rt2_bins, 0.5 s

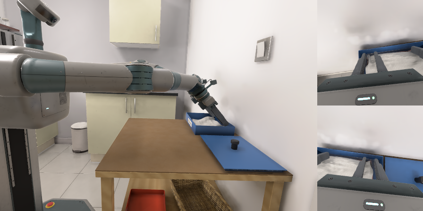R 905 108 57, 67 -2 -74, -2 -100 0, 32. L 908 291 56, 67 -1 -74, -2 -100 0, 32. Base. Camera 552 -689 278, 2 98 -18, 100 -1 4

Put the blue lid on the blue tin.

0 119 81 154 129 131 129 179 73 147 173 128 155 129 191 128 128 128
